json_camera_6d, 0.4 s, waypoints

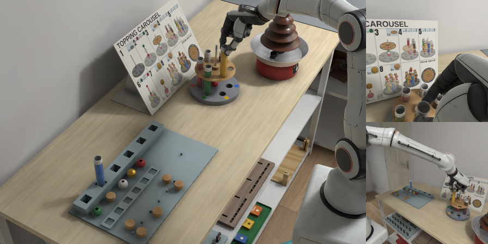R 155 -268 1927, -36 78 51, -33 -62 71, 8, tips 22 46 176, 23 87 178, 9 64 89, -15 61 79, -31 59 72. Base. Camera 1290, 0 -76 -66
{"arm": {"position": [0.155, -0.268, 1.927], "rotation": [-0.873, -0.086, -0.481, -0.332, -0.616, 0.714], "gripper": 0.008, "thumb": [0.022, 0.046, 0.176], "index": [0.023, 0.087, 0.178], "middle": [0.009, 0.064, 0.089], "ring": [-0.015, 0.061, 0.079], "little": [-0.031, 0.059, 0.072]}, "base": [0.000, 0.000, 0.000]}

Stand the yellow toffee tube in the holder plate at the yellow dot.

{"arm": {"position": [0.156, -0.232, 1.958], "rotation": [-0.873, -0.087, -0.480, -0.331, -0.616, 0.715], "gripper": 0.000, "thumb": [0.024, 0.058, 0.173], "index": [0.024, 0.077, 0.175], "middle": [0.009, 0.064, 0.089], "ring": [-0.015, 0.061, 0.079], "little": [-0.030, 0.059, 0.072]}, "base": [0.000, 0.000, 0.000]}
